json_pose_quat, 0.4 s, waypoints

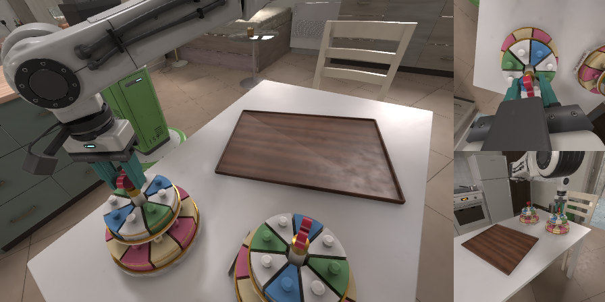R 558 -373 196, 0 0 -100, 84 55 0, 40. Base. Camera 894 -450 484, -50 56 -66, 80 60 -10
{"arm": {"position": [0.558, -0.373, 0.196], "rotation": [0.002, 0.475, 0.880, 0.000], "gripper": 0.040}, "base": [0.000, 0.000, 0.000]}

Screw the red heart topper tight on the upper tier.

{"arm": {"position": [0.558, -0.373, 0.195], "rotation": [0.001, 0.474, 0.881, 0.000], "gripper": 0.058}}
